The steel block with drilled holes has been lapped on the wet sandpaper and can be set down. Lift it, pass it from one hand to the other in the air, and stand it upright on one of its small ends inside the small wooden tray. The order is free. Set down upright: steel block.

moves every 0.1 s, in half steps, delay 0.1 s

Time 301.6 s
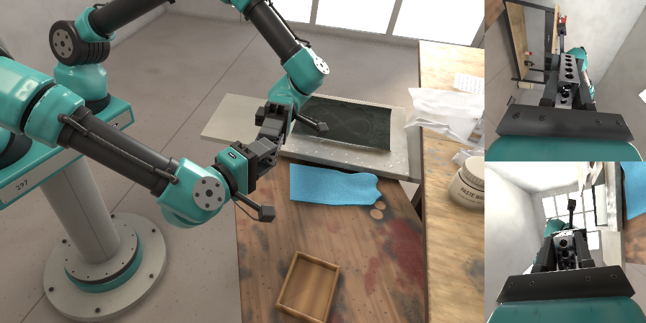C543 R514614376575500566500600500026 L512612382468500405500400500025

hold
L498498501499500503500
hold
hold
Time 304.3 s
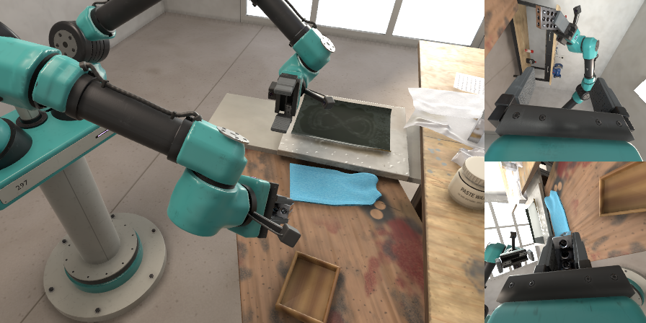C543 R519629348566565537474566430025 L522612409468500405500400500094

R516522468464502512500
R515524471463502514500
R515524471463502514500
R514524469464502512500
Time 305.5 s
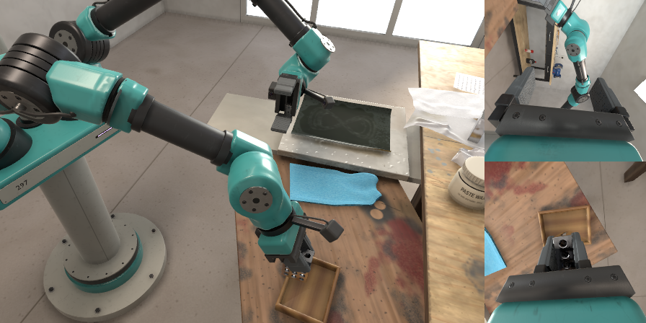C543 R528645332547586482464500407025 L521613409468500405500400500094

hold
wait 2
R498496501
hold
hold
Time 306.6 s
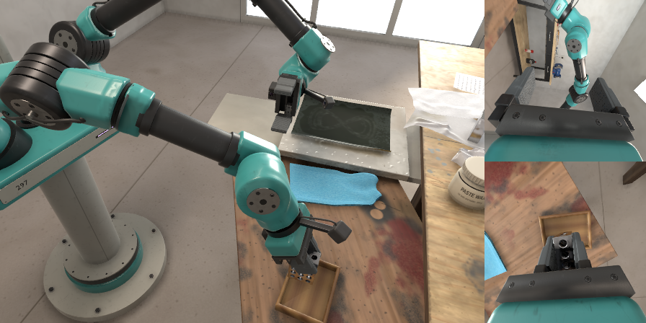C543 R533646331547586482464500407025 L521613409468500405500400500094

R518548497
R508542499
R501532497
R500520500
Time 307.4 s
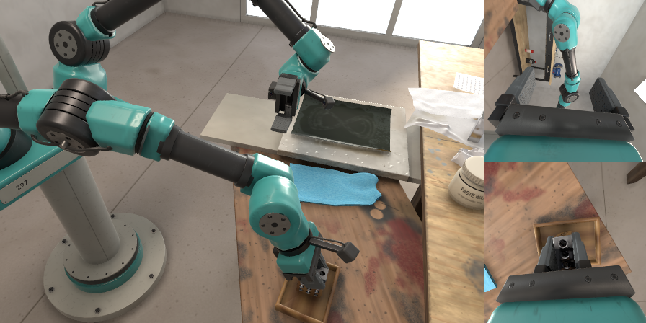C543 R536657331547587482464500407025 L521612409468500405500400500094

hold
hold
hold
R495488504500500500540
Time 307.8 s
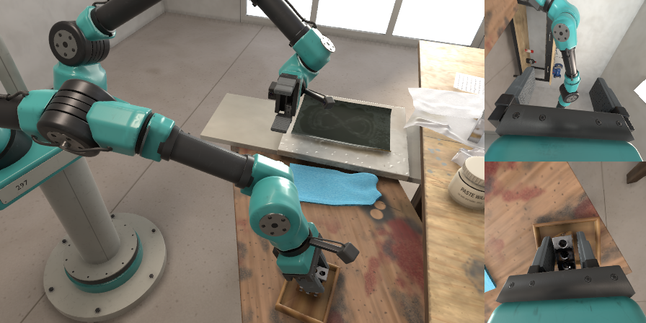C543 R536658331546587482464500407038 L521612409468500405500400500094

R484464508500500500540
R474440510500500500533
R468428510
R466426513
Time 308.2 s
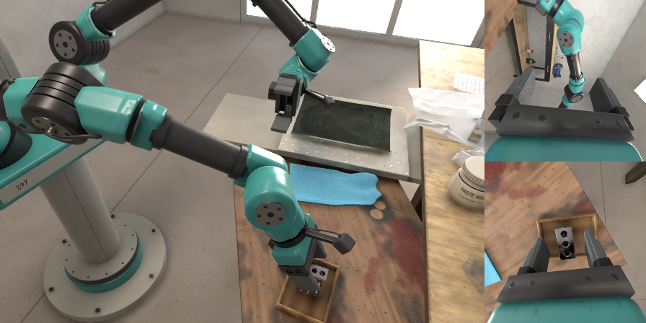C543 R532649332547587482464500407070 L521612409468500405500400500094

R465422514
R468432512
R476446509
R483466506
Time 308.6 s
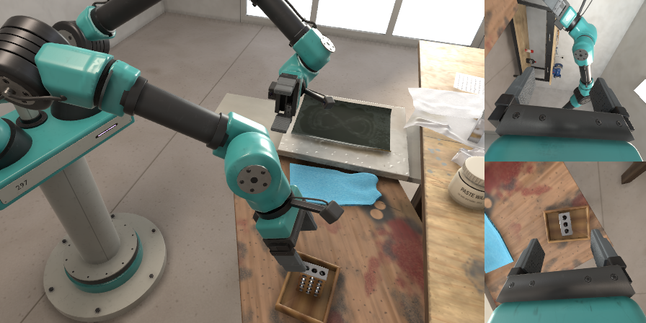C543 R525634335547587482464500407080 L522613409468500405500400500094

R493484503
hold
hold
hold
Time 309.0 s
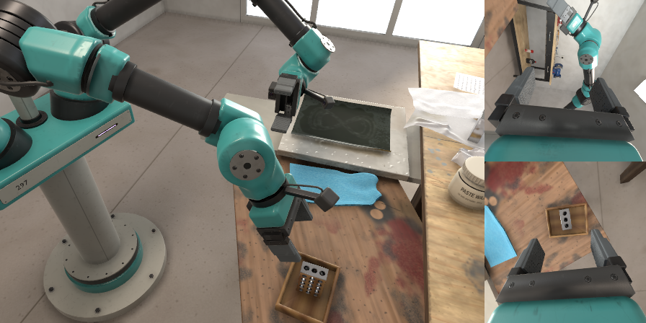C543 R524630336546587482464500407080 L521612409468500405500400500094

hold
hold
R500502500
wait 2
R502500499
hold
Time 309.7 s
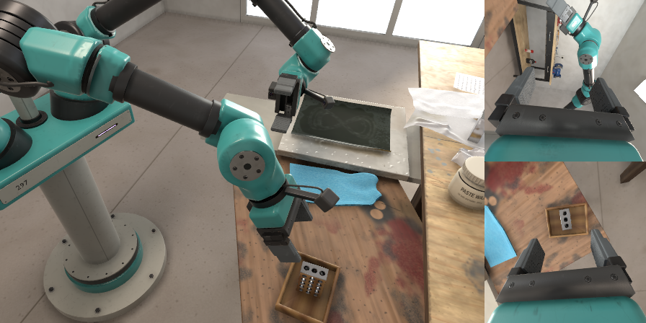C543 R524630336546587482464500407080 L521612409468500405500400500094

hold
hold
hold
hold
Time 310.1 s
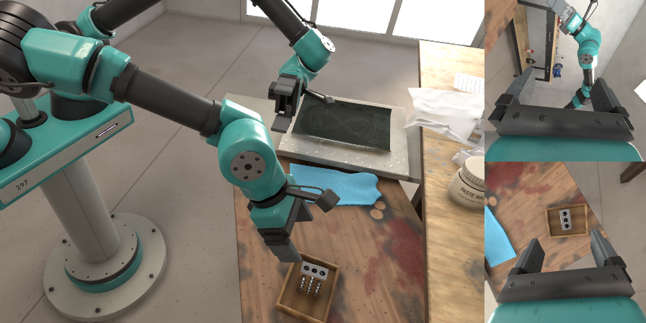C543 R524631336546587482464500407080 L521612409468500405500400500094

hold
hold
hold
hold
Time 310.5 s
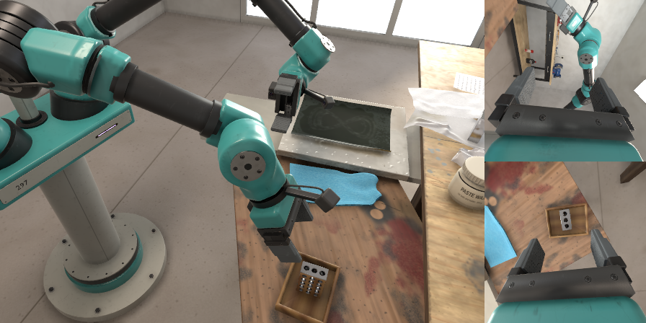C543 R524630336546587482464500407080 L521612409468500405500400500094

hold
hold
hold
hold
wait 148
done
